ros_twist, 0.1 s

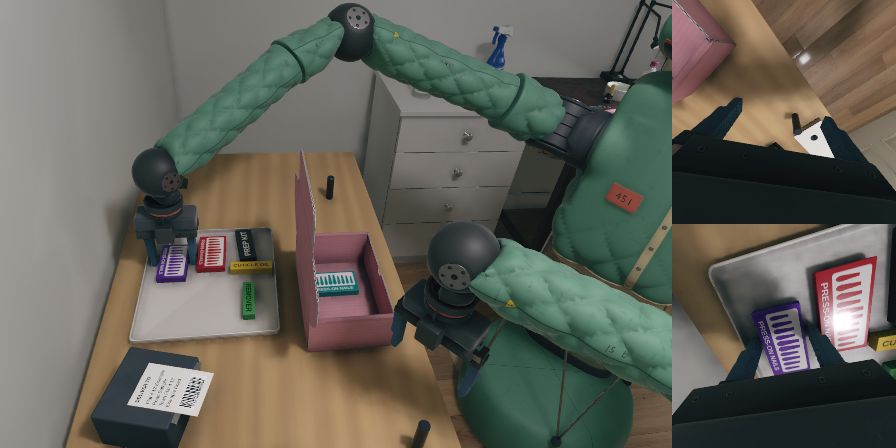R 879 -667 19, 0 0 -100, -77 63 0, 65. L 782 -122 119, 0 0 -100, 0 100 0, 110. Base. Camera 1224 34 702, -61 -50 -61, -67 73 8

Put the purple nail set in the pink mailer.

right_twist: {linear: {x: 0.001, y: 0.002, z: -0.004}, angular: {x: 0.00, y: 0.00, z: 0.00}}
right_gripper: {position: 0.062}
left_twist: {linear: {x: 0.000, y: 0.000, z: 0.000}, angular: {x: 0.00, y: 0.00, z: 0.00}}
left_gripper: {position: 0.110}
cmd_vel: {linear: {x: 0.000, y: 0.000}, angular: {z: 0.00}}
